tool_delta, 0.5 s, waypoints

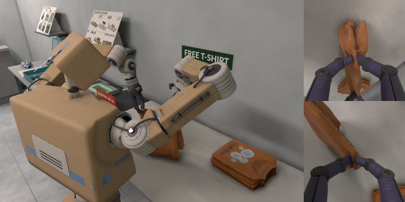R 81 558 979, -19 92 34, 88 1 47, 1, tips 0 -11 145, 0 7 143. L -77 557 1034, 23 97 -8, 32 0 95, 0, tips 0 10 144, 0 -7 144. Base. Camera 1579, -2 44 90, 100 5 0

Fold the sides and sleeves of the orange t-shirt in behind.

R517546572496505500499t500524486i500469480 L515563558500500500500t500476487i500533478 B500500500
